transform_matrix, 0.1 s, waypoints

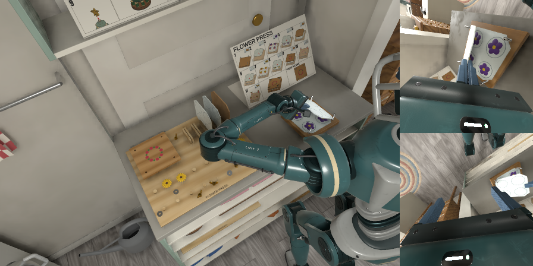R 287 -206 321, 0 0 -100, 0 100 0, 110. L 398 87 119, 28 -74 -60, -22 56 -80, 1. Base. Camera -301 538 980, 62 0 -79, -15 -98 -12
right matrix: -1.000 0.000 0.000 0.287 0.000 1.000 0.000 -0.206 0.000 0.000 -1.000 0.321; gripper: 0.110
left matrix: -0.932 -0.224 0.283 0.398 -0.361 0.562 -0.744 0.087 0.008 -0.796 -0.605 0.119; gripper: 0.001
base: 0.000 0.000 0.000

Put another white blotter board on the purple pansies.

right matrix: -1.000 0.001 0.000 0.286 0.001 1.000 0.000 -0.205 0.000 0.000 -1.000 0.321
left matrix: -0.932 -0.218 0.290 0.399 -0.363 0.563 -0.743 0.086 -0.001 -0.797 -0.604 0.115; gripper: 0.020
base: 0.000 0.000 -0.001
